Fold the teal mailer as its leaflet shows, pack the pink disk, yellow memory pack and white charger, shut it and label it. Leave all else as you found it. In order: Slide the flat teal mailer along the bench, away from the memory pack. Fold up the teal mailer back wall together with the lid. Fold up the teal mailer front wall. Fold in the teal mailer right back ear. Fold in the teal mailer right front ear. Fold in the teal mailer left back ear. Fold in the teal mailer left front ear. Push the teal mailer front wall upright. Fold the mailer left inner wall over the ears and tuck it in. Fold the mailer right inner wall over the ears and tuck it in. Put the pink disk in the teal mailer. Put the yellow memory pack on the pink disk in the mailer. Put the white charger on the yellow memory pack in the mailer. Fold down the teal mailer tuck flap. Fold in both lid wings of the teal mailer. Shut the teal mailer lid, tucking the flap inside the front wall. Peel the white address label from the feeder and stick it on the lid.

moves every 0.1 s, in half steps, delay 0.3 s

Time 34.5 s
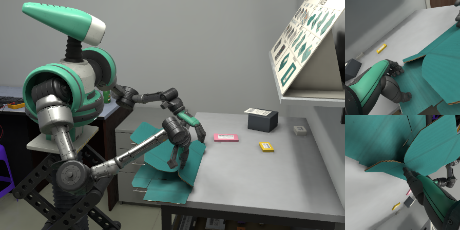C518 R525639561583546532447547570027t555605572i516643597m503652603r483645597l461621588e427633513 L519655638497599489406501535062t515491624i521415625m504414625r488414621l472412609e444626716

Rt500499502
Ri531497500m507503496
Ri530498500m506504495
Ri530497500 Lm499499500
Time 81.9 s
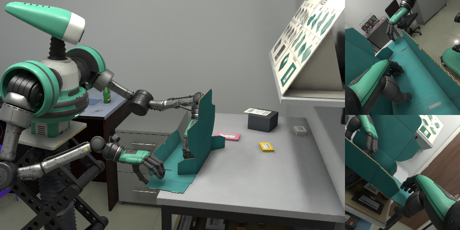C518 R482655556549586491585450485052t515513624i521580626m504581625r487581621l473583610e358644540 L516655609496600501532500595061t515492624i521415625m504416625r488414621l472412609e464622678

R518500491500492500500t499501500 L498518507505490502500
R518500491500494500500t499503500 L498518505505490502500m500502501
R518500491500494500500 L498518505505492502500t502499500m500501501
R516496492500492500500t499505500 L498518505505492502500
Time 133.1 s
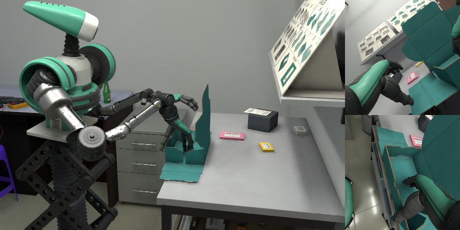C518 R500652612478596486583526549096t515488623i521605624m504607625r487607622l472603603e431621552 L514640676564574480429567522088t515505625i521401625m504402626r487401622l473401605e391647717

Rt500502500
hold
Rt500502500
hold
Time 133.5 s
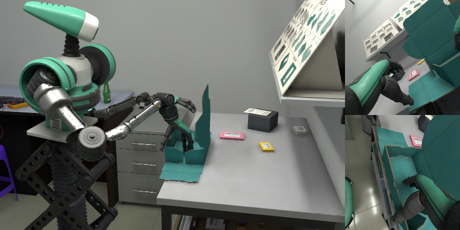C518 R500651612478596486583526549096t515489623i521605624m504606626r487607622l472603603e431621552 L514641676564574481429567521088t515505625i521401625m504402626r487401622l473401605e389648714

Rt500502501 L500502500
Rt500501500m500499501
hold
hold
Rt499501500
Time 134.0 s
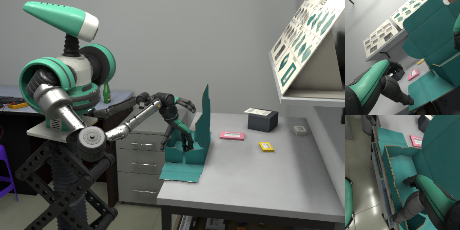C518 R500651612478596486583526549096t516491623i521605624m504606626r487607622l472603603e431621552 L514641676564574481429567521088t515505625i521401625m504402626r487401622l473401605e389647714

hold
hold
Rm501500500
hold
hold
hold
Rm500500501
hold
hold
hold
hold
Rm501500502
hold
Rt500501500
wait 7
Rm500501500
hold
hold
hold
hold
hold
hold
Rt501500500
hold
hold
hold
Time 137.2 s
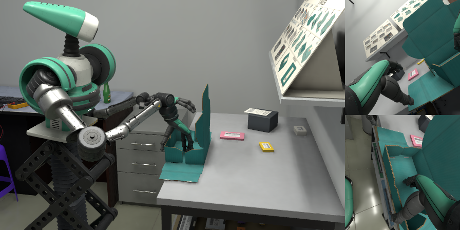C518 R500652612478596486583527549096t516492623i521605624m504606625r487607622l472603603e431621552 L514641676564574481429567521088t515505625i521401625m504402626r487401622l473401605e389647714

Rt499500500
Rm501501501
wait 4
Rm500501502
hold
hold
Rt499500501
Rt499498500m501501500
hold
Rt499500500
Rt499501500
Rt499502501
Rt499503501
Rt499502500
hold
Rt500501500
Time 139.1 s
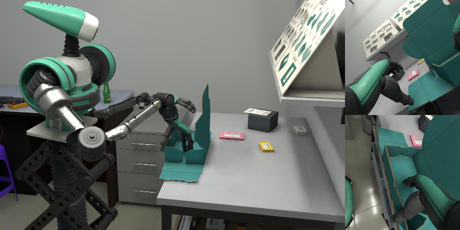C518 R500651612478596486583526549096t515490623i521605624m504606625r487607622l472603603e431621552 L514641676564574481429567521088t515505625i521401625m504402626r487401622l473401605e389647714

Rt500501501
Rt500501501
hold
Rt500501500m500501501
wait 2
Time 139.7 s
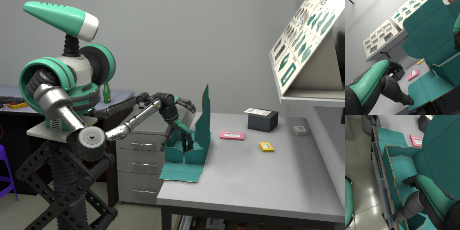C518 R500651612478596486583527549096t515491624i521605624m504607625r487607622l472603603e431621552 L514641676564574481429567521088t515505625i521401625m504402626r487401622l473401605e389647714

hold
hold
Rm500501500
hold
Rt501500500
hold
hold
Rm500501501
hold
Rt499500500
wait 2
Rm500501502
L504500499
L515474483501504502500e540506521
Rm501501501 L532442466502510506500e592512531
L534436446503512507500e609516509
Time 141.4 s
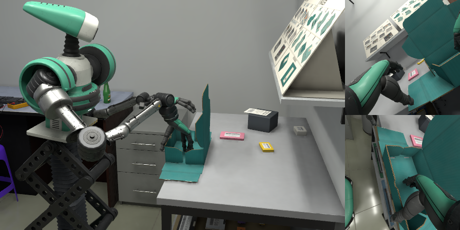C518 R500651612478596486583527549096t516491623i521605624m504606625r487607622l472603603e431621552 L514641676564574481429567521088t515505625i521401625m504402626r487401622l473401605e389648714

L526450430503514507500e600514480
L523468428502512506500e580510469
L527484442501508504500
Rm500502500 L531496464
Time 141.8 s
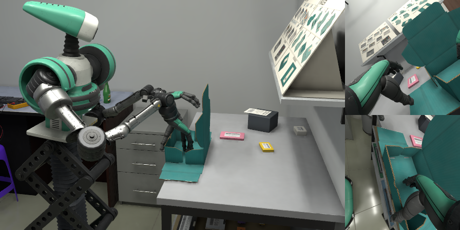C518 R500651612478596486583526549096t516491623i521605624m504606626r487607622l472603603e431621552 L519631669561576478428564526088t515505625i521401625m504402626r487401622l473401605e405650718

Rt499501500 L532500483
L529500493
L524502495
L513500499
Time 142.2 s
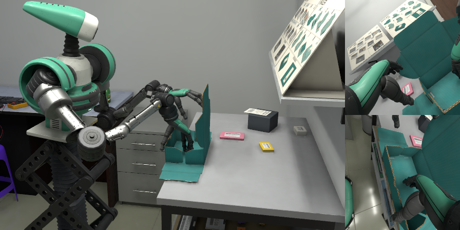C518 R500651612478596486583526549096t516491623i521605624m504606626r487607622l472603603e431621552 L525627656557579476428562531088t515505625i521401625m504402626r487401622l473401605e420651711

L502500506
L484500513
L466502522
L472500543500498500500
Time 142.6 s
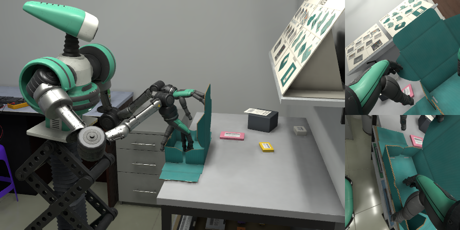C518 R500652612478596486583526549096t515492623i521605624m504606625r487607622l472603603e431621552 L529627656557579476428562531088t515505625i521401625m504402626r487401622l473401605e423651711

L490500568499494498500
L494514573499492496500
L484532562498490494500
L467556541498488494500
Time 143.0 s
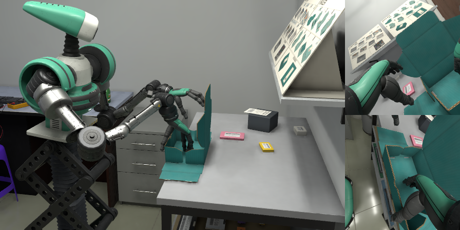C518 R500652612478596486583527549096t515492623i521605624m504607625r487607622l472603603e431621552 L523626663558578476428562530088t515505625i521401625m504402626r487401622l473401605e415650717

L450572522498486494500e385484492
Rt501500500 L460558507499490496500e415482497
L483526500
L500506500
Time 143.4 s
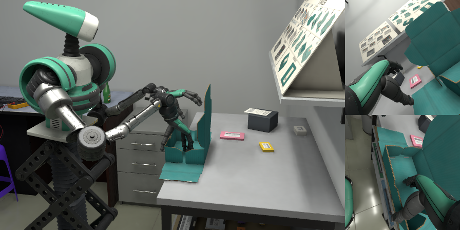C518 R500652612478596486583527549096t515492623i521605624m504606625r487607622l472603603e431621552 L518635675563575480428566523088t515505625i521401625m504402626r487401622l473401605e395647720

hold
Rt499500500m501501501
hold
hold
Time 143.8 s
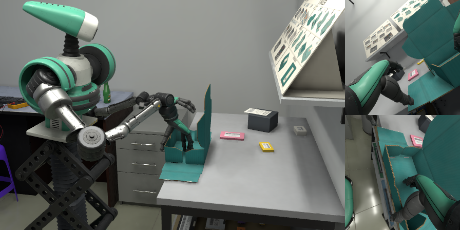C518 R500652612478596486583527549096t516492623i521605624m504606625r487607622l472603603e431621552 L514641676564574481429567521088t515505625i521401625m504402626r487401622l473401605e390646720

hold
hold
Rt499501500
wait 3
Rt499501500
L502506499
R497514497498498507500 L498534501
R497514497498496507500 L496564501
R497514497498494507500 L496576501e477490507
R499514496497494508500 L500570500e488492509
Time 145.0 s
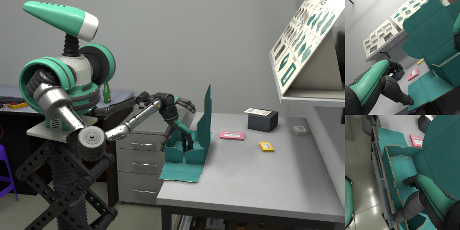C518 R500652612478596486583526549096t516493623i521605624m504606625r487607622l472603603e431621552 L514642676564574481429567521088t515505625i521401625m504402626r487401622l473401605e389646720

R499514496497494508500 L517546495e512504502
R499514496498494507500 L536522492
R499514496498494507500 L546506491
R499514496497494508500 L546500491
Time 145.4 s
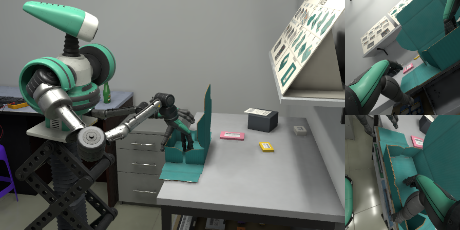C518 R500651612478596485581527552096t516493623i521605624m504607625r487607622l472603603e431621552 L513657676564574481429567521088t515505625i521401625m504402626r487401622l473401605e387645720

R497514497 L530500495
Rm500501500
L502500499t500499500
hold
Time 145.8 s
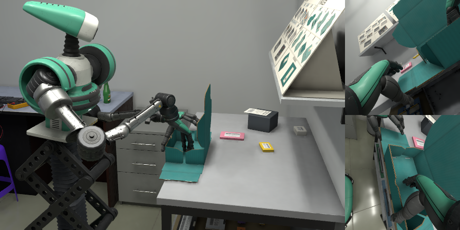C518 R501651611479596484579527555096t516493623i521605624m504607625r487607622l472603603e432620551 L522658674564574481428567521089t515506625i521401625m504402626r487401622l473401605e396648719

Rm501500501 Lt500498500
hold
L502496499
Rm502499502 L502474499501504502500
L504448499502508506500
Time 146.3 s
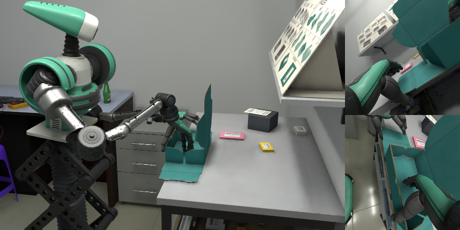C518 R500652611479596484579527555096t516493623i521605624m503607624r487607622l472603603e431620551 L522658674564574481429567521089t515505624i521401625m504402626r487401622l473401605e396648719

L503434492504510509500
L501432487504512511500
L500434478504512511500
L498438468504512511500t500497501
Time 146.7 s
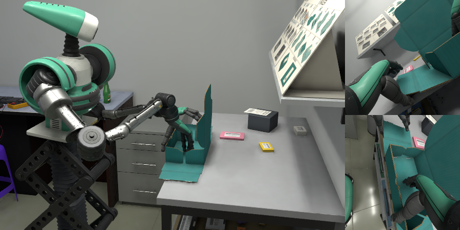C518 R500652611479596484579527555096t516493623i521605624m504607625r487607622l472603603e431620551 L522651674561576480428565524089t515506624i521401625m504402626r487401622l473401605e399647723

R497514497498498507500 L499444460504510509500
L497450454504510511500
Rm502498501 L496456446504512511500
L496464439504512511500
